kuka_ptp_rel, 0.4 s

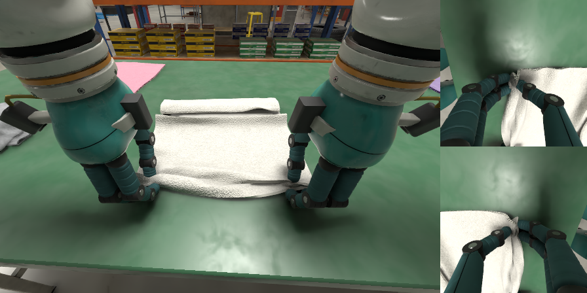R joints 114 43 -125 127 -108 43 108, 333 -110 838, 9 2 -100, -100 -2 -9, 10, tips 0 -12 145, 12 15 146, -12 16 147. L joints 99 50 -107 126 -109 58 101, 338 106 838, 9 -3 -100, 100 -1 9, 7, tips 0 12 146, 12 -14 146, -12 -11 147. Torso joints 479. Base. Head 0 43. Camera 191 0 1039, 73 0 -68, 0 -100 0

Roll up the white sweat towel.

R: PTP_REL {A1 0.03, A2 0.00, A3 0.03, A4 -0.11, A5 0.20, A6 -0.02, A7 -0.20}
R: GRIP(0.0)
R: SET_thumb({thumb_x 0.0, thumb_y 5.0, thumb_z 0.6})
R: SET_index({index_x 0.0, index_y -4.3, index_z 0.4})
R: SET_middle({middle_x 0.0, middle_y -3.8, middle_z 0.4})
L: PTP_REL {A1 0.10, A2 0.04, A3 -0.01, A4 0.24, A5 -0.47, A6 0.11, A7 0.49}
L: GRIP(0.0)
L: SET_thumb({thumb_x 0.0, thumb_y 1.5, thumb_z -0.4})
L: SET_index({index_x 0.0, index_y 5.0, index_z 0.6})
L: SET_middle({middle_x 0.0, middle_y 1.9, middle_z -0.2})
